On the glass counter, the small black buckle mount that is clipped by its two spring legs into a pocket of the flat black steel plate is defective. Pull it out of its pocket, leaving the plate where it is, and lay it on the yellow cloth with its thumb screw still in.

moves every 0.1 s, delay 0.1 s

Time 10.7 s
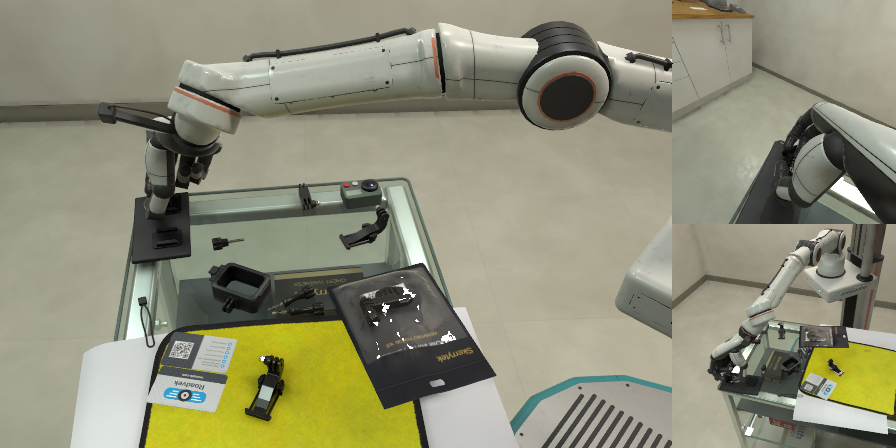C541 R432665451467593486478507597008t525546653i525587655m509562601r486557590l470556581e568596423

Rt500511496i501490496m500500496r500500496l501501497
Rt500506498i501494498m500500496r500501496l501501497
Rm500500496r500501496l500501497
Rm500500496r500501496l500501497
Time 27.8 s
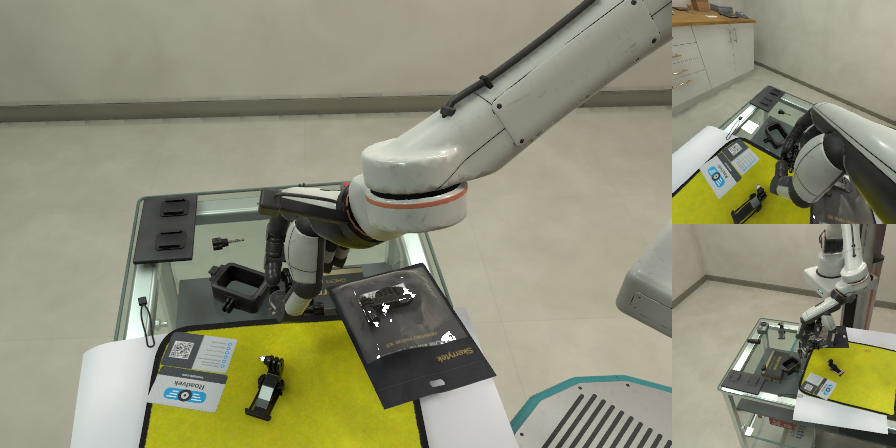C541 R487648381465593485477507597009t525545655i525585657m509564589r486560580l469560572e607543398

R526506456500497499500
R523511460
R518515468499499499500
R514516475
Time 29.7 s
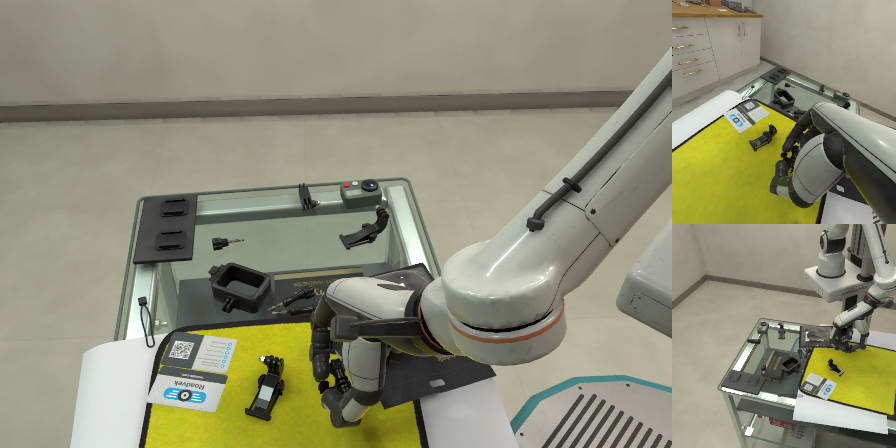C541 R500657359467593484474507596009t525545655i525586657m509564589r486560579l469560572e609546388

R500503501
R501505501
R501505500t502516493i503485492
R501504500t502511495i502489494m500500499r499501499l500500499
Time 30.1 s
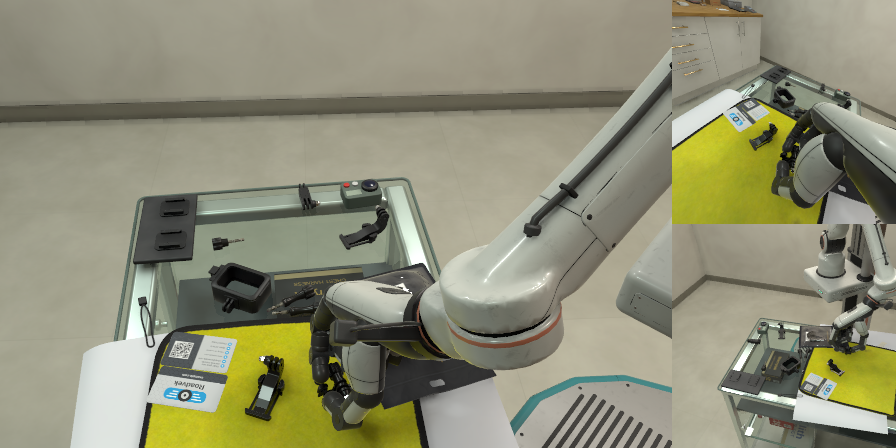C541 R499659359467593484474507596009t523545655i525586657m509564589r486561579l469560572e608546388

R501504501t502507496i502492496
R501505501
R501505501m500500501
R501505501
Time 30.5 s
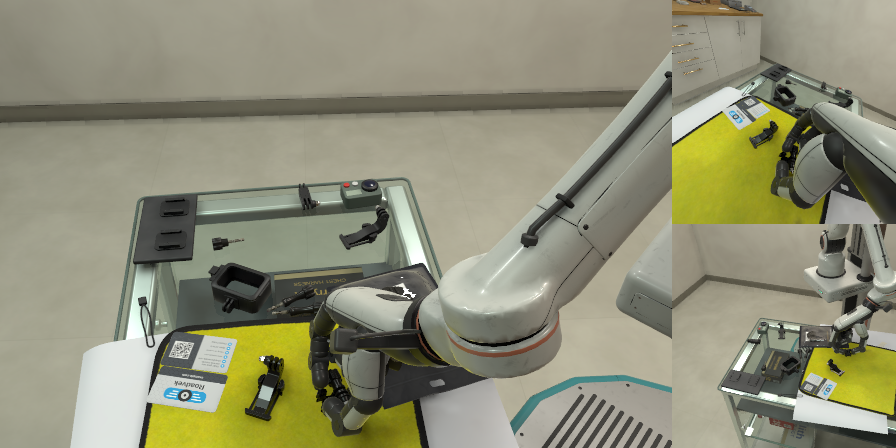C541 R499661359467593484474507596009t523544654i526585657m509564588r485561578l468560571e608547387

R501504501
R501504501
R501504500
R500505500
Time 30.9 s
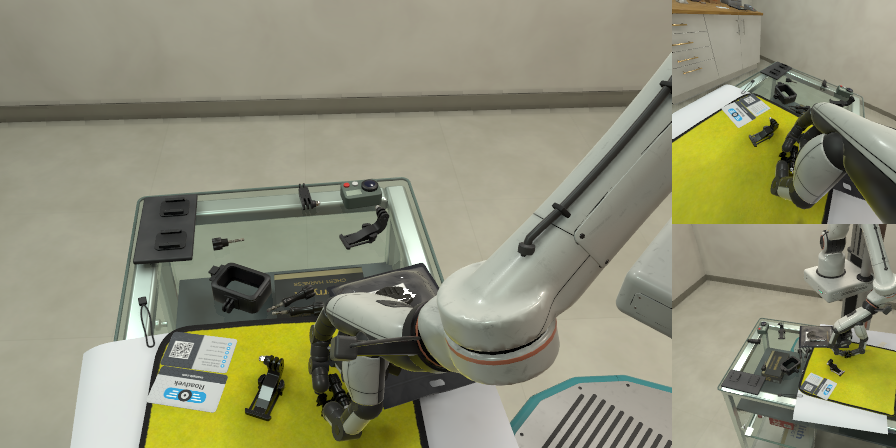C541 R500664359467593484474507596009t523544654i526585657m509564589r485561578l468560571e607548387

R500505500
R501505501
R501505501
R501505501
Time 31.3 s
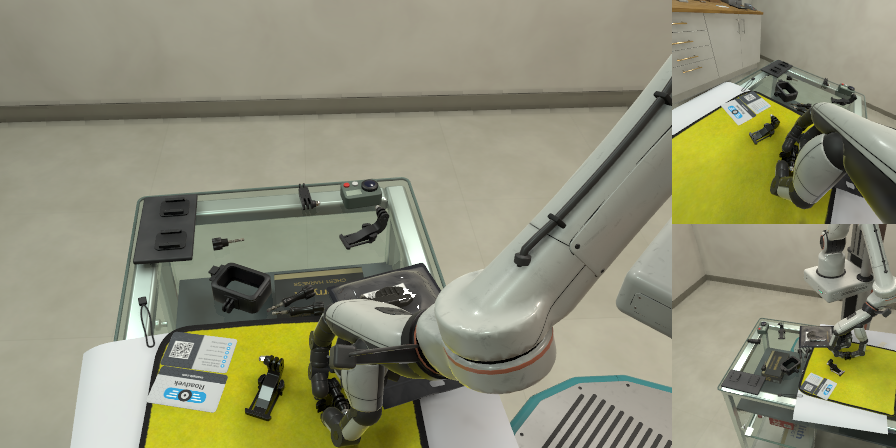C541 R499666358467593484474507596009t524544654i526585657m509564589r485561578l468560571e606549386

R501498501t501509497r500500501l501500501
hold
hold
hold
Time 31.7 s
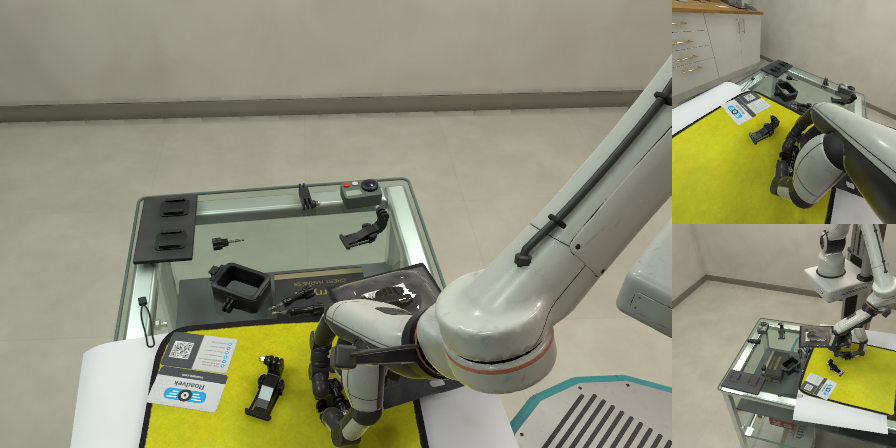C541 R499666359467593484474507596009t524545654i526585657m509564589r486561580l469560572e606549386

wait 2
Rt501507497i501494497
Rt500502499i500498499
Rt500499500i500501500
Rt500499500i500501500
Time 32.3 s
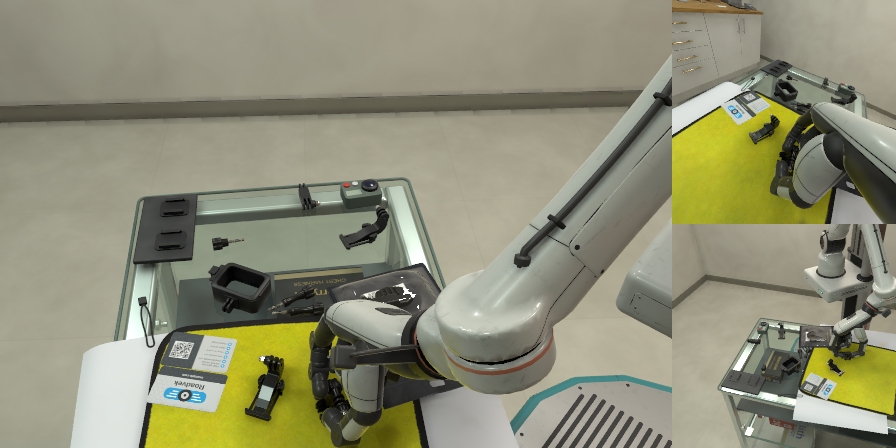C541 R499666359467593484474507596011t524543655i526587657m509564589r486561580l469560572e606549386

Rt500499499i500501499
Rt500498499i500501499
Rt500495500i499506499m500499503r500499502l500499502
Rt499489502i498512500m500498509r500496505l501497504
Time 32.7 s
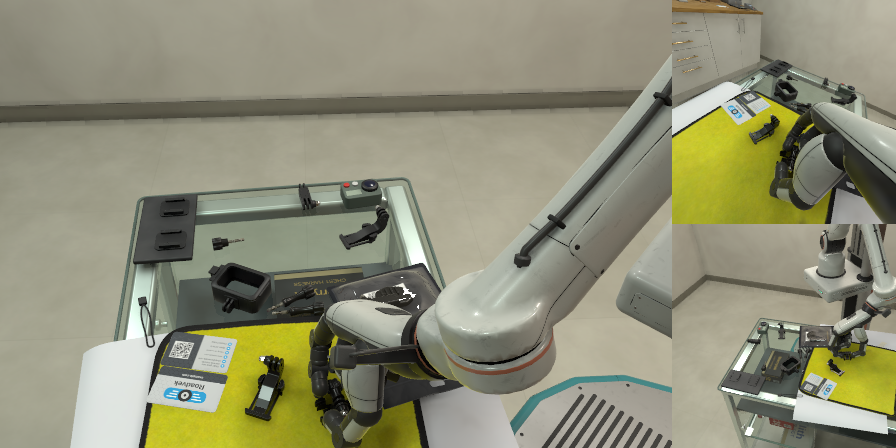C541 R499666359467593484474507596015t524541654i526589657m509564589r486561580l469560573e606549386

Rt499492501m500497511r500496506l501497508
Rt500496500m500499510r500498508l501499505
Rt500500499m500500507l501500503
Rr500500506l500500502
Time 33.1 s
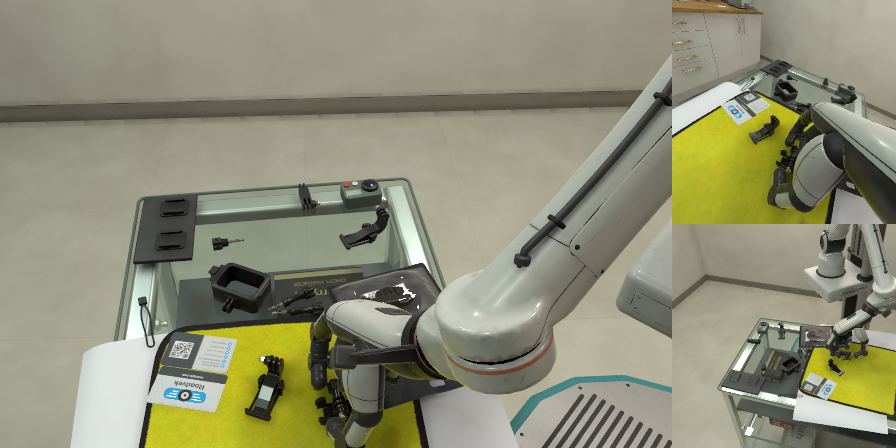C541 R499666359467593484474507596028t523532655i524601657m509561602r486557588l469557580e606549386

Rm500500502r500500503l500500502
Rr500500503l500500502
Rm500500501l501500502
hold
R501498501l501499502
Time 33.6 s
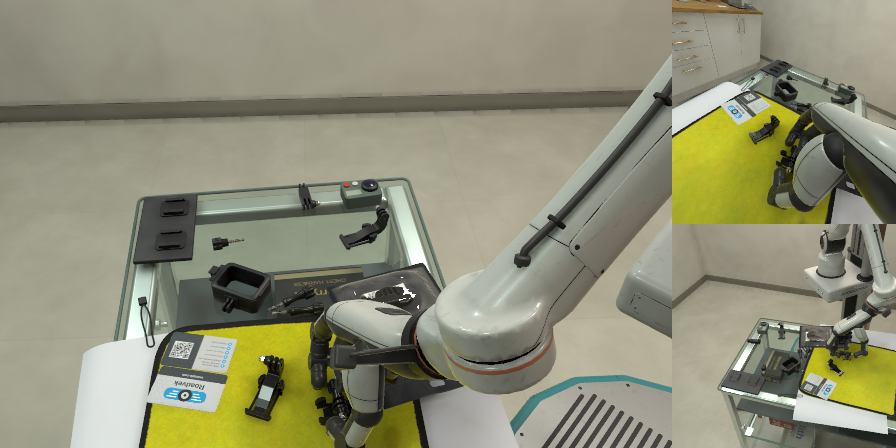C541 R499666359467593484474507596028t523532655i524601657m509562605r486557594l470556583e606549386

R500494501
R500488500
R499481500
R498475500
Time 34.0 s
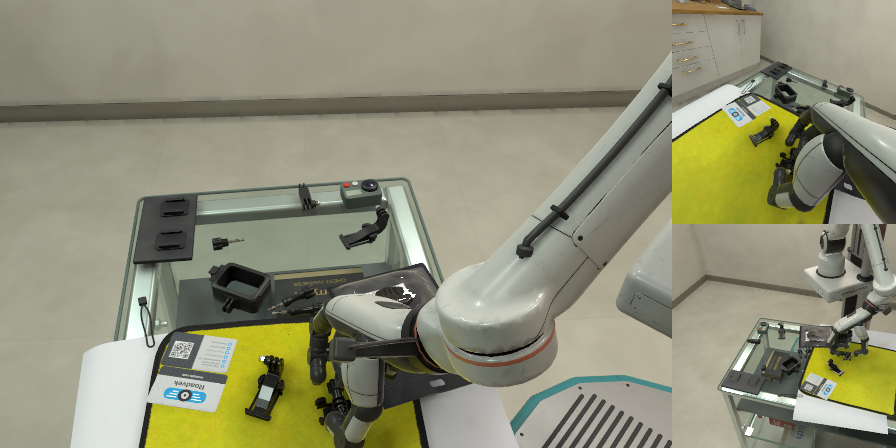C541 R499661358467593484474507596028t523532655i524601657m509562605r486557594l470555584e608547387

R498468500
R498465500
R499466500
R499472500
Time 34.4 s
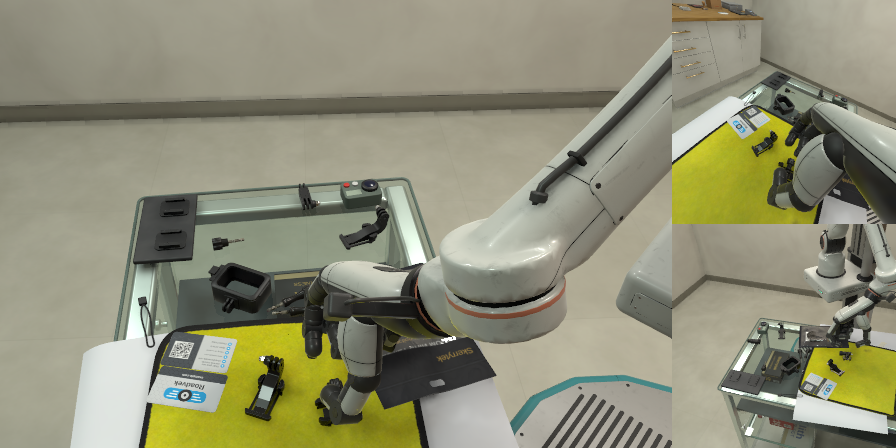C541 R498647358467593484474507596028t523532655i524601657m509562605r486557594l470555584e611544390

R499479500
R499486500
R500493501
hold
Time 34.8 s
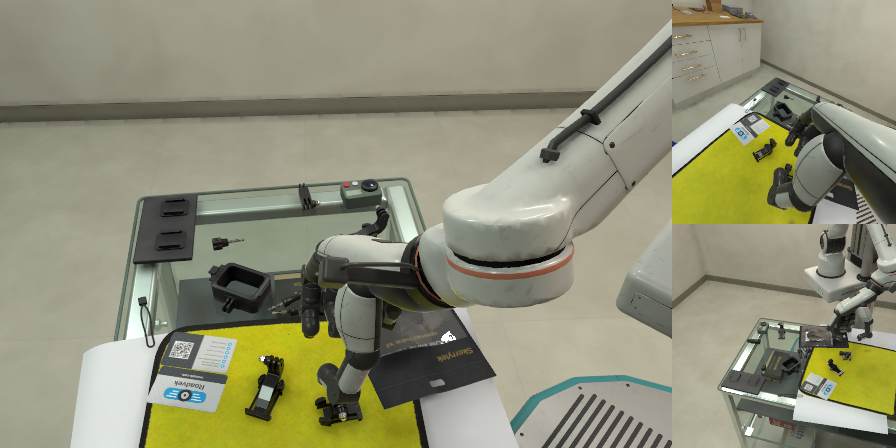C541 R498641358467593484474507596028t523532655i524601657m509562605r486557594l470555584e613543391

hold
hold
hold
hold
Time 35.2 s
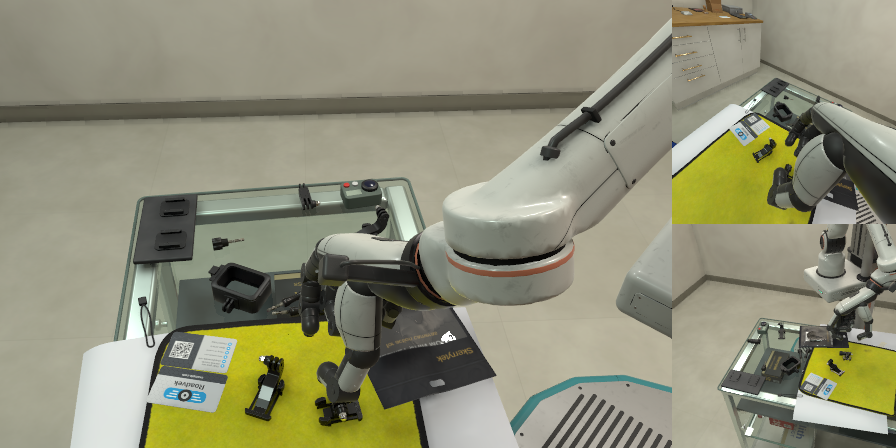C541 R498641358467593484474507596028t523532655i524601657m509562605r486557594l470555584e613542391

hold
hold
hold
hold
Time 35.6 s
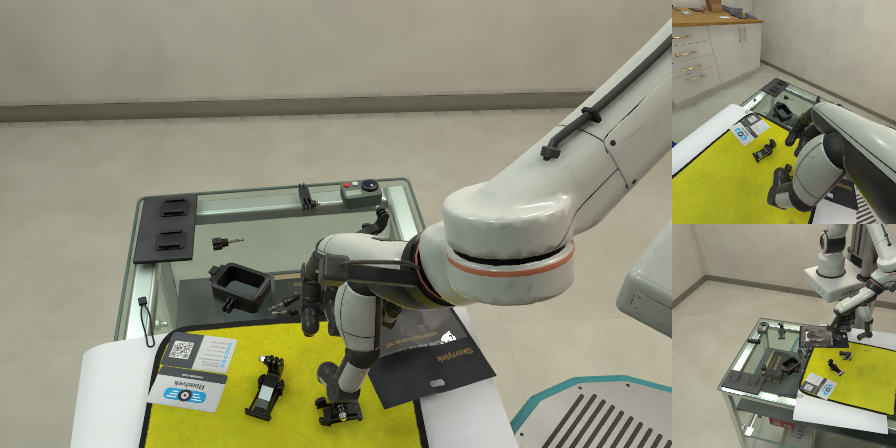C541 R498641358467593484474507596028t523532655i524601657m509562605r486557594l470555584e613542391

done
